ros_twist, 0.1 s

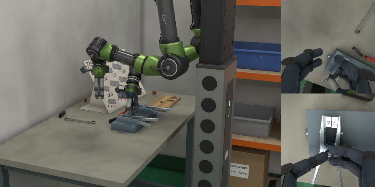R 274 33 867, -1 11 -99, 14 -98 -11, 1, tips 0 -9 129, 12 11 130, -12 8 130. L 373 147 988, 0 0 -100, 40 -92 0, 22, tips 0 21 146, 12 -19 147, -12 -19 146. Base. Camera -558 1832 1549, 38 -88 -28, -92 -40 0

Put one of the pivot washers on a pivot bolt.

right_twist: {linear: {x: -0.002, y: 0.001, z: -0.007}, angular: {x: 0.00, y: 0.00, z: 0.00}}
right_gripper: {position: 0.000}
right_thumb: {thumb_x: 0.000, thumb_y: 0.000, thumb_z: 0.000}
right_index: {index_x: 0.000, index_y: 0.000, index_z: 0.000}
right_middle: {middle_x: 0.000, middle_y: 0.000, middle_z: 0.000}
left_twist: {linear: {x: 0.000, y: 0.000, z: 0.000}, angular: {x: 0.00, y: 0.00, z: 0.00}}
left_gripper: {position: 0.022}
left_thumb: {thumb_x: 0.000, thumb_y: 0.000, thumb_z: 0.000}
left_index: {index_x: 0.000, index_y: 0.000, index_z: 0.000}
left_middle: {middle_x: 0.000, middle_y: 0.000, middle_z: 0.000}
cmd_vel: {linear: {x: 0.000, y: 0.000}, angular: {z: 0.00}}
